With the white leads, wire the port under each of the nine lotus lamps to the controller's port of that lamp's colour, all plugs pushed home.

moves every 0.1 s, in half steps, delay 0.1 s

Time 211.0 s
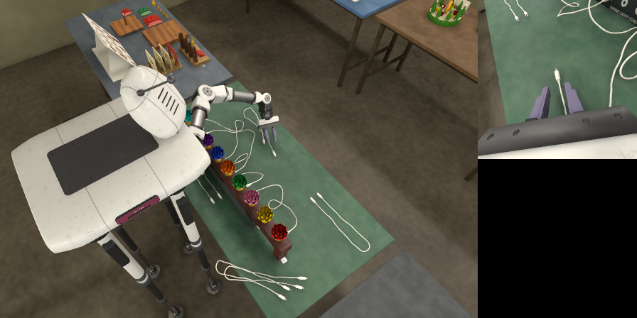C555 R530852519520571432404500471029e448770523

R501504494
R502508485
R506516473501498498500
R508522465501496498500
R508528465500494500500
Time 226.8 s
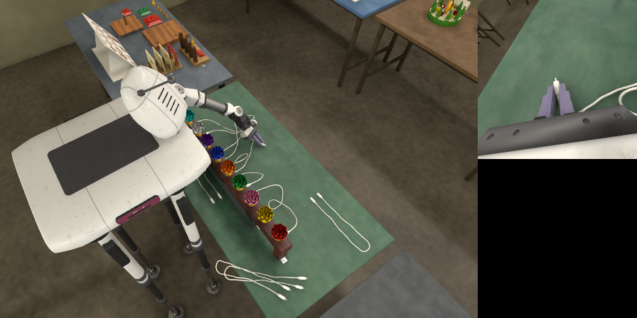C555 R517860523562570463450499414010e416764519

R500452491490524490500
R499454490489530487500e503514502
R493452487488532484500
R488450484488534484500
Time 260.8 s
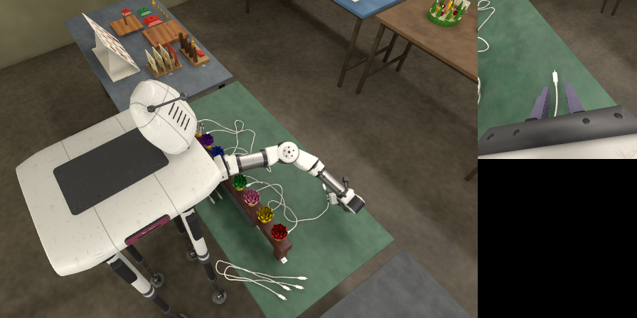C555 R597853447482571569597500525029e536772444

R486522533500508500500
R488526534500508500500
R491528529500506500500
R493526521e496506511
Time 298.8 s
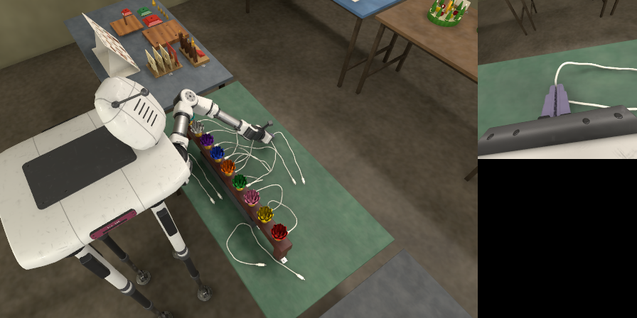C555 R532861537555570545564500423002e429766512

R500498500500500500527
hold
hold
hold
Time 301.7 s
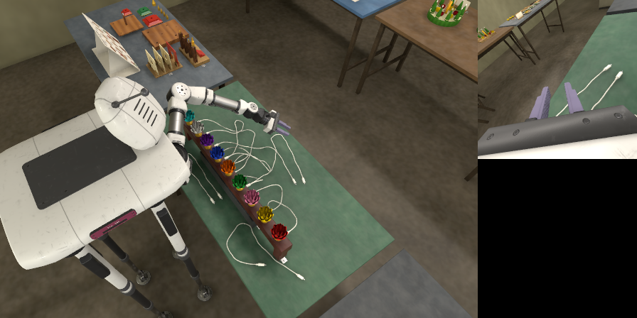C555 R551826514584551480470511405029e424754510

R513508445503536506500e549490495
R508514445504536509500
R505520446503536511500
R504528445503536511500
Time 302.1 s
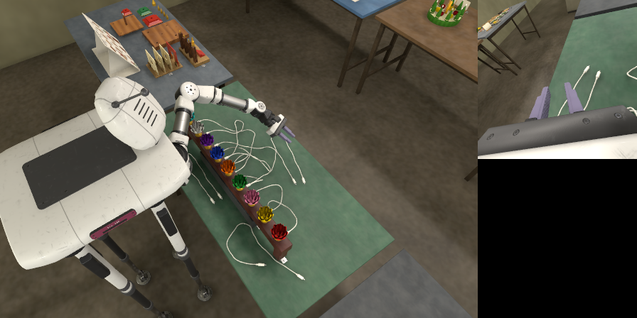C555 R554828502572556459445510417029e434753509

R502532444504536509500
R499538444504536509500
R497540448504536509500
R497540452506534510500
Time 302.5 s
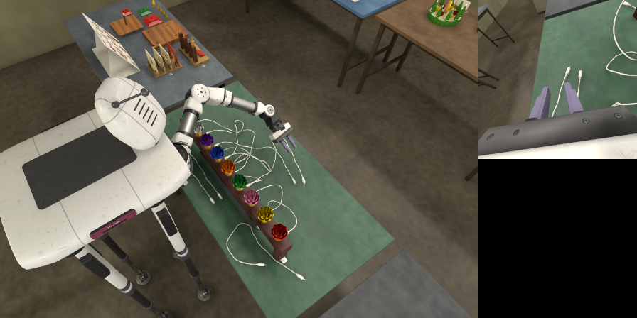C555 R554835490555562443424507435029e445755508

R495536460508534511500e560508483
R496534466508532511500e559508480
R495536468506528510500e551516483
R497538473505522507500e543518485
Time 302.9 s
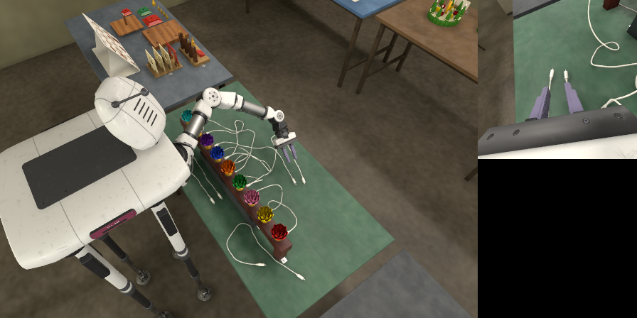C555 R553843481534568435410503457029e457758505

R497534480504514505500
R499526486501508503500
R499518490
R500512496
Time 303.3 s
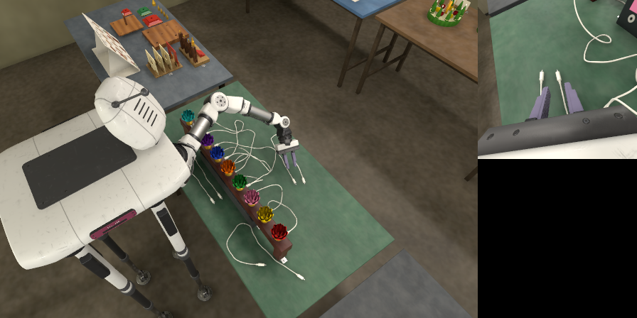C555 R553850476523570433405500468029e464762503

R499508497502500501500
hold
hold
hold
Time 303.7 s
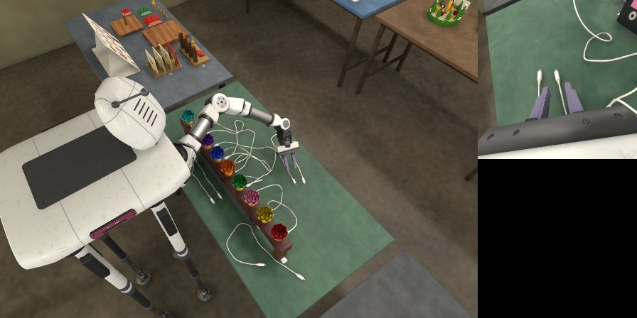C555 R553852476522571433405500468029e465762503

R503504495
R503508486
R507516472501498498500
R509524464501494498500
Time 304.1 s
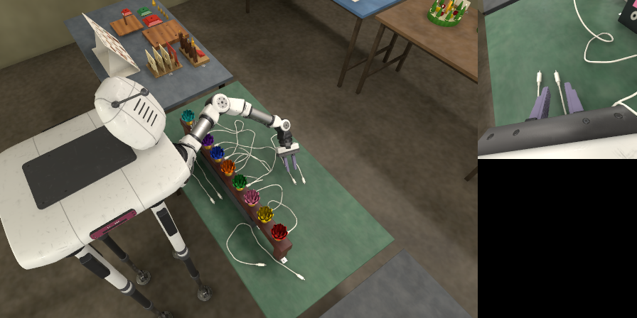C555 R553853474522571433405500468029e465763502

R511530465498494499500
R508530473
R507528479500498500500
R504522484
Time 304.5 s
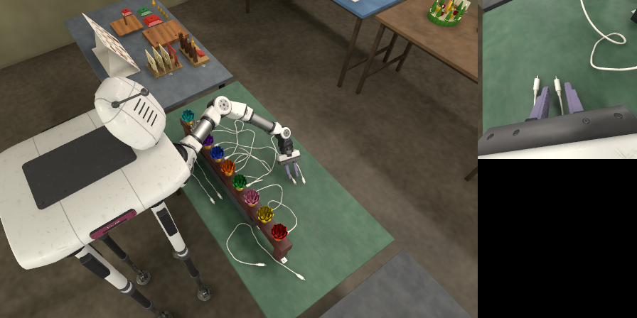C555 R556860467525571434406500465029e467767502

R503516490
R501512494e509504496
R501508498
R500504500
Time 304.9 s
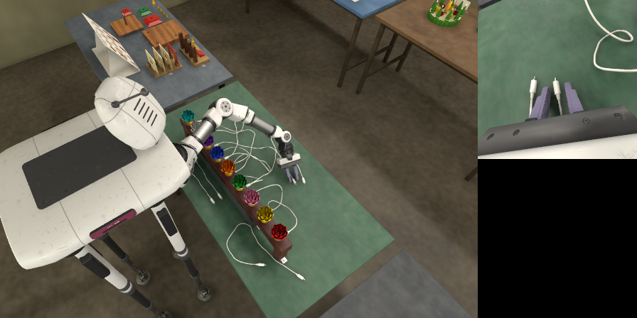C555 R556863465525571434406500465029e468768501

R500504500
R500504500500500500471
hold
hold
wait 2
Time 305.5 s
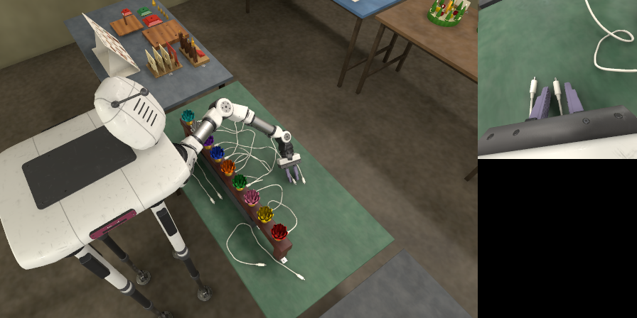C555 R556863465525570433406500465024e469768501

hold
hold
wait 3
R502494501
R500482500
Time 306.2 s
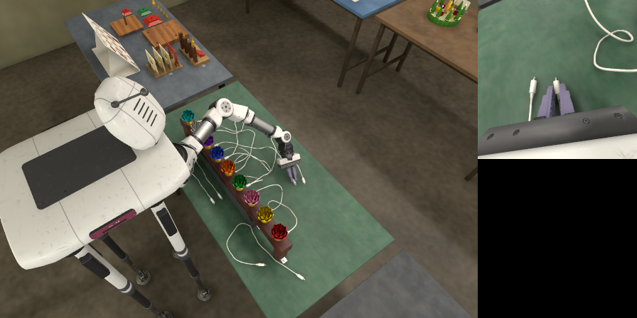C555 R556863465525570434406500465010e469769501

R499466502497504498500
R495452504493508496500
R491438509492518493500
R485426510491526492500e492482502
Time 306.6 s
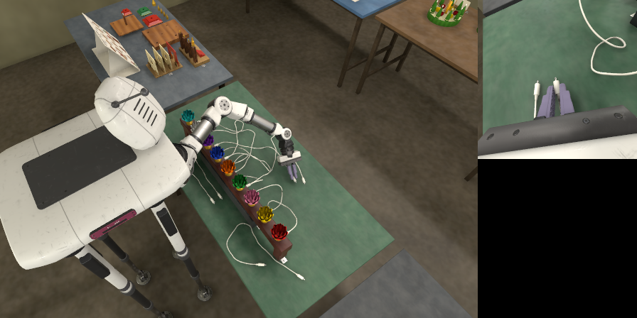C555 R555855466524568431405501469010e466765502

R476414514489532491500e493476501
R467408518490534494500
R453416522493536496500
R442432522496538500500
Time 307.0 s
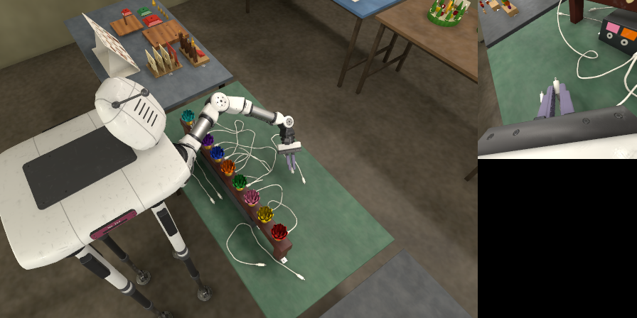C555 R549836469510562422400505492010e464759503

R432454519497538501500
R425474515497538501500e490480501
R421492510499538502500
R420506508503538504500
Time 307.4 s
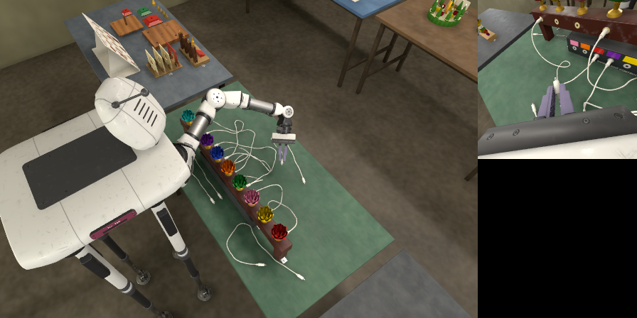C555 R537827472491561421401506516010e461756503

R425516504503538504500
R428524501503538502500
R430534498503536502500e500498500
R431540496504536500500e493508505
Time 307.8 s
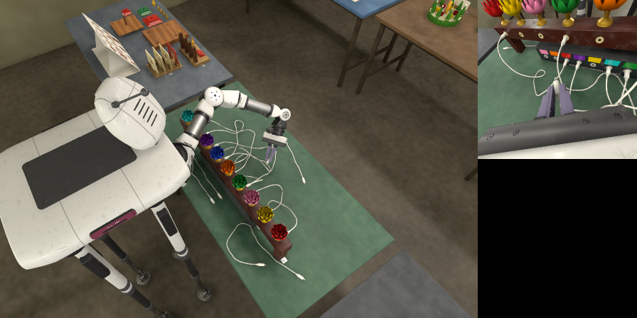C555 R520830473468561428410504543010e459754504

R430548493505536498500e485518510
R434554491508536498500e488520509
R442554488509536496500e498512503
R452552487507534495500e505504498
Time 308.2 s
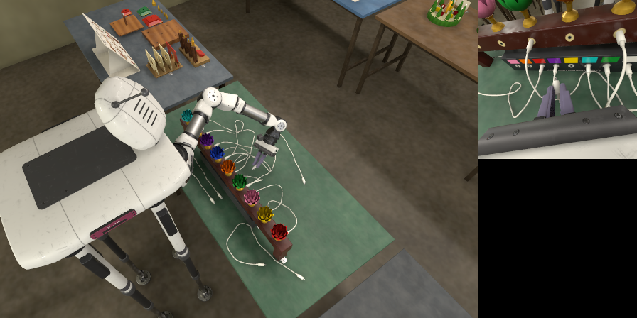C555 R503842471449565444427502568010e457757505

R458548488507528495500e506498497
R466546488507522495500
R475538491506514494500
R482530492503508495500
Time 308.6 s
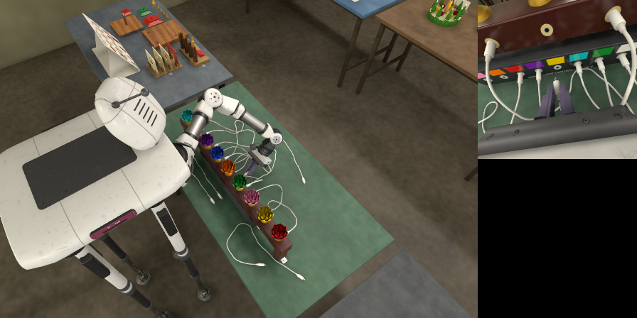C555 R495852468442570458442500581010e458758505

R490520494
R494514494
R497508498
R498504499
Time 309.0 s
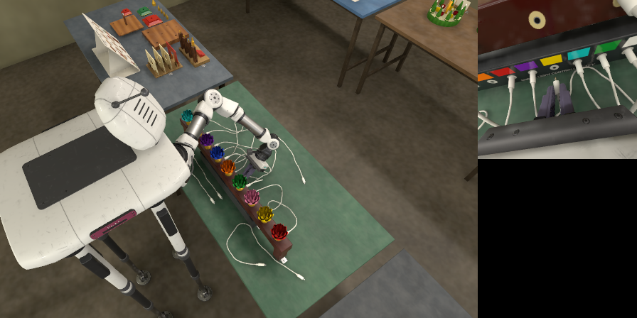C555 R493856467442571460443501582010e457760505

hold
R500500500
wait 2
R493498496
R484496491500502500500
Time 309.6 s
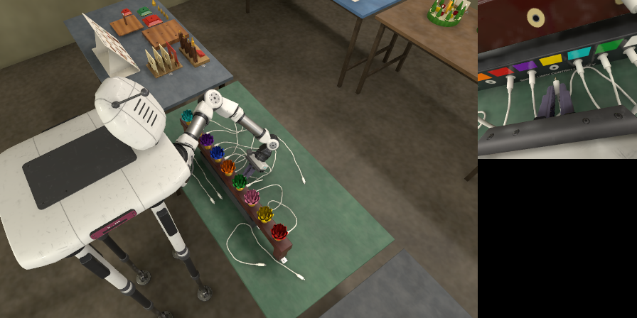C555 R493856467442571460443500582010e457760505

R481498489
R483498490
R484498491
R489500491
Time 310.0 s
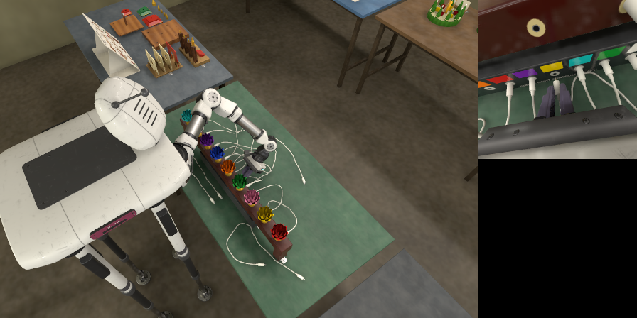C555 R489856465442571460444501583010e455759506

R489500491
R488500493
R486500492
R485500489
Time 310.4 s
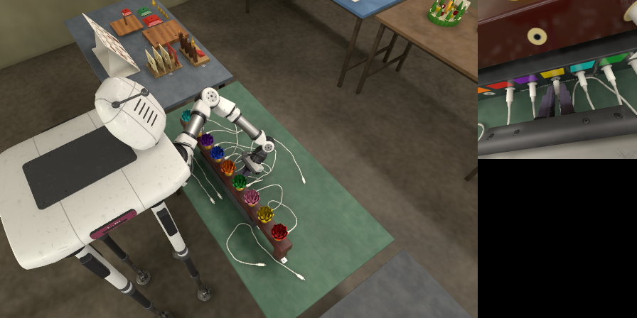C555 R487856463442571460444501583010e454758506

R482502487
R480502486e501492498
R478500486498500503500e501494498
R475500484e494504503
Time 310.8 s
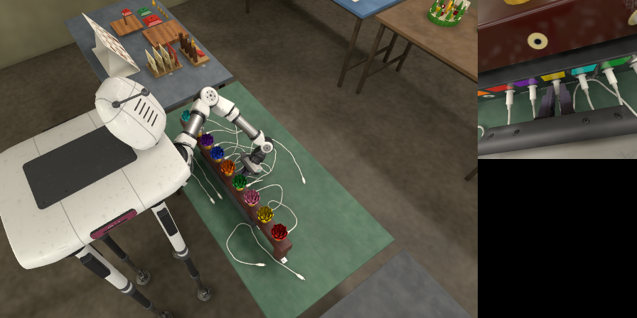C555 R486856462443572461444501583010e453756506

R473500483e494506503
hold
R484500491
R491500495
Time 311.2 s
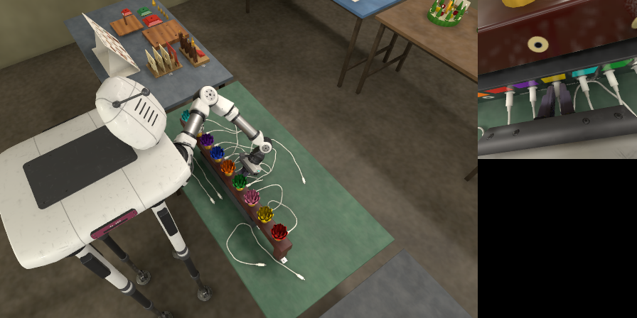C555 R485856462444573461443500582010e452755506

R498500499
R505500503
R506500506
R506500506
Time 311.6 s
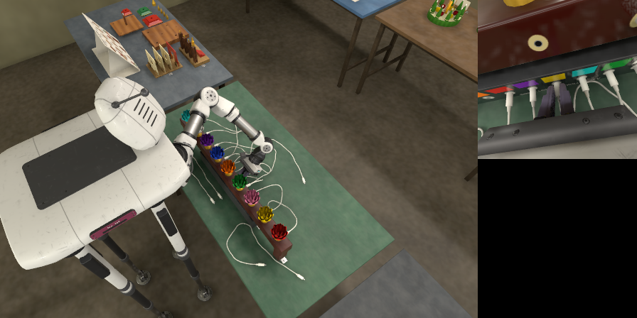C555 R485856462442571460444500583010e453757506

hold
hold
R500500500500500500500
hold
hold
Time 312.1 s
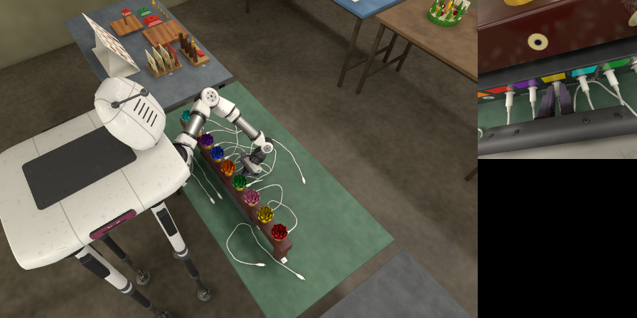C555 R485856462441570459444501583010e454758506

hold
R502500501500500500518
hold
hold
hold
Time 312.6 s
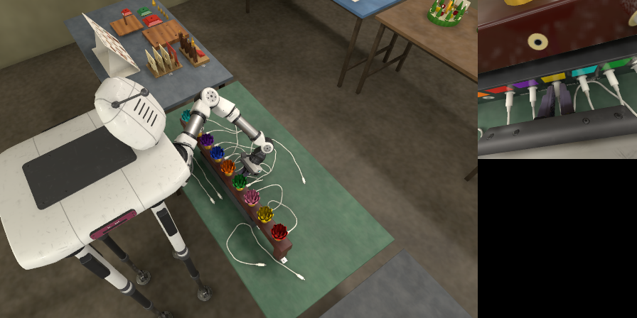C555 R485856462441570459444501583017e454758506

hold
hold
R503498502
R511492509501500498500
R521484512501498498500
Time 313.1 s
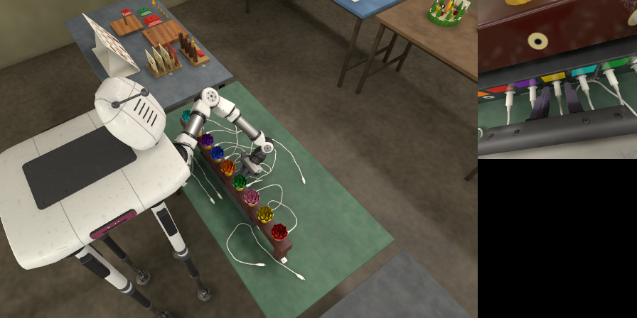C555 R486856462441570459444501583028e454758506

R526476515500496500500
R532466516499490502500
R541454516499482502500
R552444518499476502500
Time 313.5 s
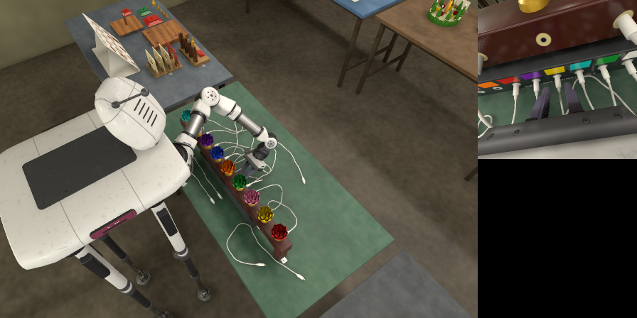C555 R491850465443570457441501580028e454756506

R563434519497472501500e504476493
R570430519497470501500
R579434519497470501500
R585448520497470501500
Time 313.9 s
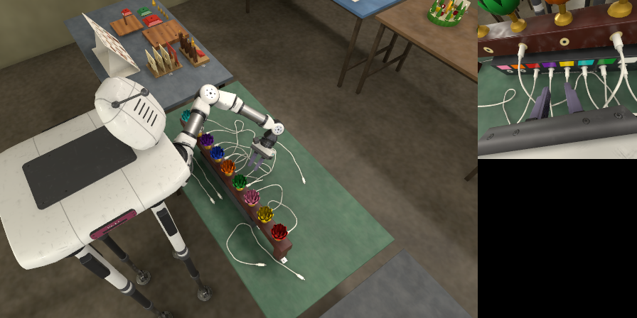C555 R504837470452569446426501567028e455752505

R591464521500468500500e532506488
R597482520503464499500e540512486
R600494517503464499500e543522485
R601506516503464499500e546532484
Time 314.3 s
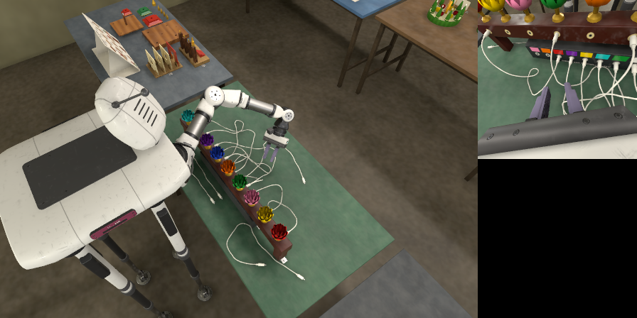C555 R524828474467569436412501547028e461753502

R601516513503464499500e545534482
R599526512501464498500e548540479
R597538511502466497500
R592550508503466499500
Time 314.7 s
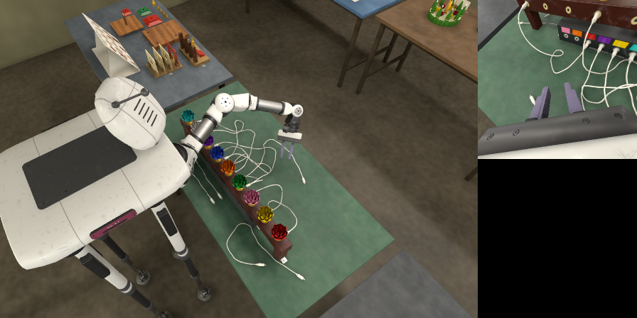C555 R546831478485570431403501522028e472761498

R582556505502466501500
R570558502502468501500
R550556501500474500500
R535550499500482500500
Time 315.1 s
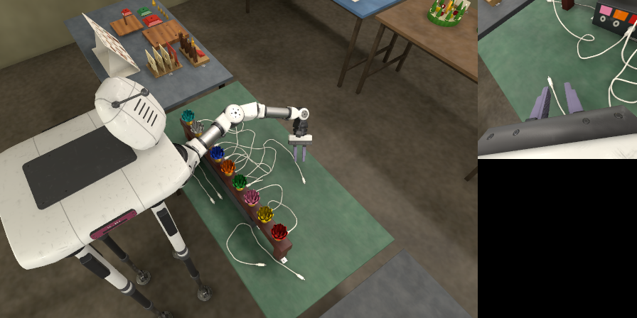C555 R563841480501571430400500498028e482772492

R523540497502490501500
R512530495502494501500
R505522496
R501514498
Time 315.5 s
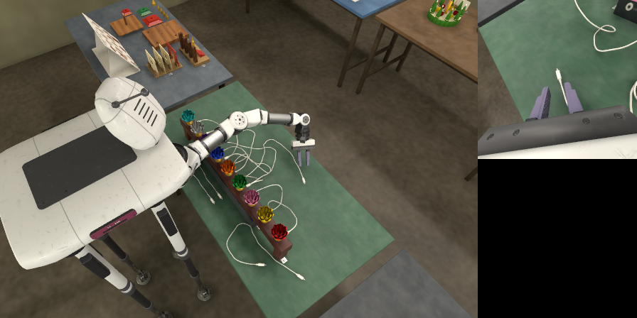C555 R569851479507571430401499489028e485780489

R500506500
R500502500
hold
hold
R498504492
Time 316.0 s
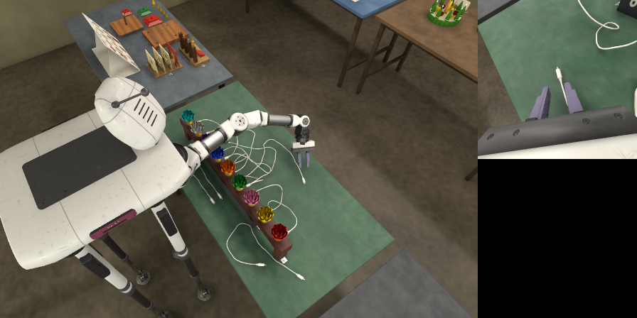C555 R569852479508571430401499489028e485780489

R496508482
R496516470499496497500
R496522461499492497500e483488518
R498526462498492499500
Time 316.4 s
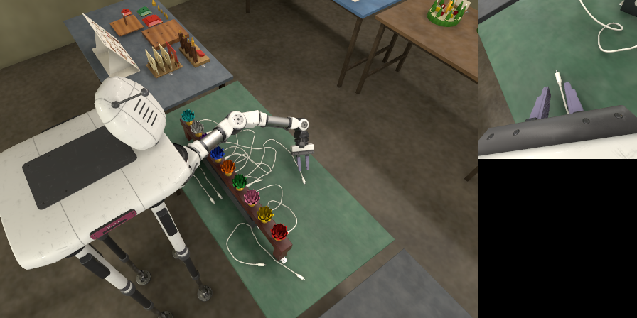C555 R568855474510571430401501487028e483780491

R501528466499494502500
R501528473499496502500
R502524480500498500500
R501518489
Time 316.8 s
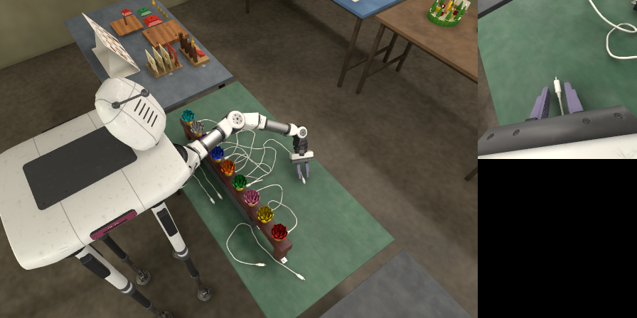C555 R568861467512571430401500483028e482780492

R501514494
R500510496
hold
R501504498500500500472
hold
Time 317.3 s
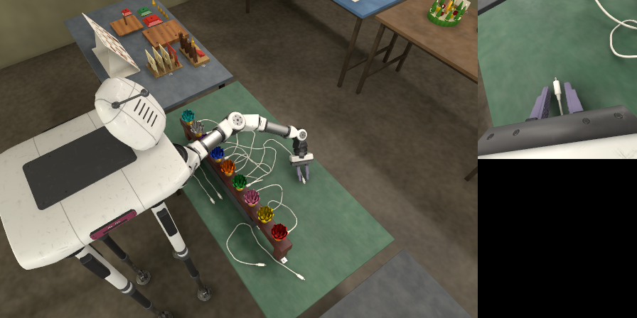C555 R569863466513571430402500483028e482781492

hold
hold
hold
hold
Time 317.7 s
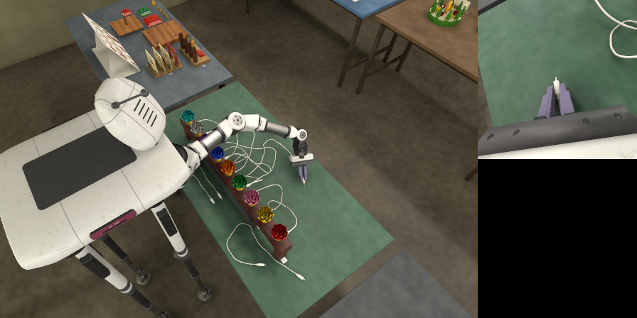C555 R569863466512571430402500483010e482782492

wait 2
R500496500
R498484499
R499468497
R498454495
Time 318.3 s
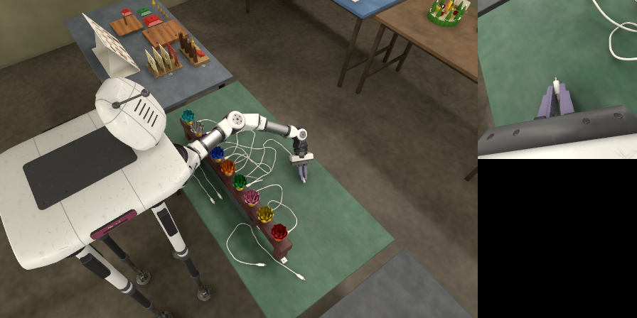C555 R569861466512571430402500483010e482780492

R494440490500504500500
R489426482500510500500e493442505
R481418469500518500500
R474418456500528500500
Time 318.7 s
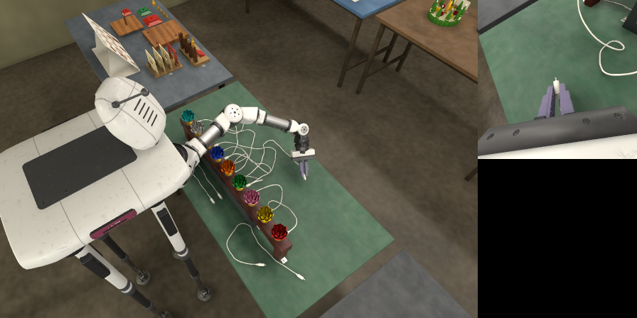C555 R567847463509571430401500487010e480771494

R469432448499534502500
R469444448499536502500
R469456446500536500500
R467464445500536500500
